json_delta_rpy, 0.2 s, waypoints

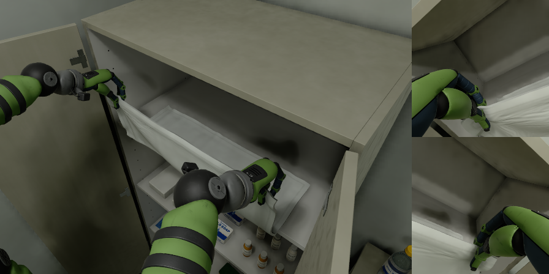R 572 -258 1389, 34 -6 -94, 92 -16 34, 2, tips 15 31 146, 23 46 145, 6 49 144. L 573 271 1390, 34 6 -94, -93 -17 -34, 0, tips 15 -34 147, 23 -50 143, 6 -49 143. Camera 209 -428 1924, 54 50 -68, 66 -75 -3

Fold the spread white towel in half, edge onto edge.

{"right": {"position": {"x": 28.5, "y": 1.0, "z": -1.8}, "rotation": {"roll": 0.2, "pitch": 0.2, "yaw": 0.0}, "grip": 0.00, "thumb": {"thumb_x": 1.1, "thumb_y": 16.4, "thumb_z": -1.2}, "index": {"index_x": -2.8, "index_y": -10.2, "index_z": -4.6}, "middle": {"middle_x": -0.4, "middle_y": -5.5, "middle_z": -2.5}}, "left": {"position": {"x": 25.6, "y": 1.8, "z": -1.3}, "rotation": {"roll": 0.3, "pitch": -0.4, "yaw": 0.8}, "thumb": {"thumb_x": 0.9, "thumb_y": -13.2, "thumb_z": -1.3}, "index": {"index_x": -2.2, "index_y": 6.6, "index_z": -3.2}, "middle": {"middle_x": -0.2, "middle_y": 3.7, "middle_z": -1.5}}}
